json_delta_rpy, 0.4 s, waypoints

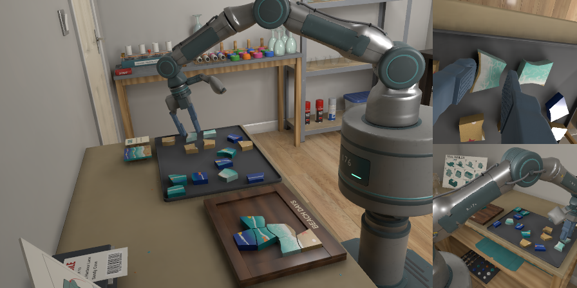R 589 -335 39, -25 7 -97, -93 25 26, 37. Base. Camera 856 878 515, -25 -88 -40, -95 30 -8

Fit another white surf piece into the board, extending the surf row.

{"arm": {"position": {"x": -0.2, "y": 0.0, "z": -9.8}, "rotation": {"roll": 0.4, "pitch": 0.1, "yaw": 0.0}, "grip": 0.31}}
